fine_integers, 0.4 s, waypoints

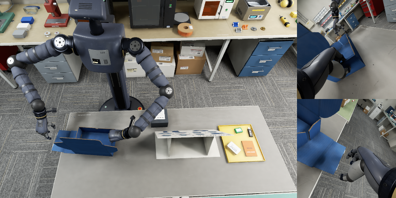R 496 -325 55, -4 11 -99, 100 -1 -4, 41, tips 15 8 125, 15 84 125, 6 44 75, -10 40 66, -21 39 60. L 502 99 53, 0 -26 -97, 1 97 -26, 0, tips 16 -37 122, 16 -54 125, 7 -45 63, -10 -42 56, -22 -42 51. Base. Camera 934 360 1186, -56 -4 -83, -7 100 0
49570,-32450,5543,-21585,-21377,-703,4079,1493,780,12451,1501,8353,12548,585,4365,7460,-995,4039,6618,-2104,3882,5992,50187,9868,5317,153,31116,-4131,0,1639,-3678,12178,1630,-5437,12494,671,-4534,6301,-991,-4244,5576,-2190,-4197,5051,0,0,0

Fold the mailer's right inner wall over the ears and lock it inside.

49816,-32563,3030,-21594,-21365,-692,3173,1516,1410,12464,1519,7638,12549,585,4365,7360,-995,3939,6618,-2104,3882,5892,50181,9670,4261,179,31174,-4103,0,1839,-5920,11212,2226,-2587,10938,668,-4440,6375,-1003,-4264,5565,-2154,-4198,5037,2,-1,-1
